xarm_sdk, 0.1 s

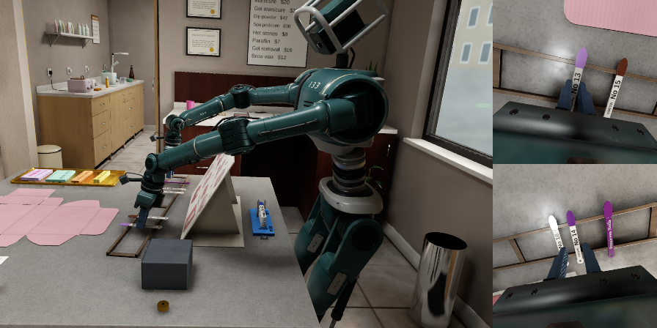R 597 -272 79, 10 -2 -100, -9 -100 1, 29. L 631 93 29, 27 -3 -96, -10 -99 0, 12. Base. Camera 375 1177 547, -6 -96 -28, -100 4 5
right.set_servo_cartesian([596.7, -272.3, 78.6, 179.6, -5.6, -5.1])
right.set_gripper_position(220)
left.set_servo_cartesian([631.2, 92.5, 28.8, -180.0, -15.8, -6.0])
left.set_gripper_position(96)
base.move(0.0, 0.0, 0.0)

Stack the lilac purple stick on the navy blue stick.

right.set_servo_cartesian([596.6, -272.3, 78.8, 179.6, -5.7, -5.1])
left.set_servo_cartesian([621.8, 92.0, 67.7, -180.0, -16.3, -7.8])
left.set_gripper_position(3)
base.move(-0.1, 0.0, 0.0)
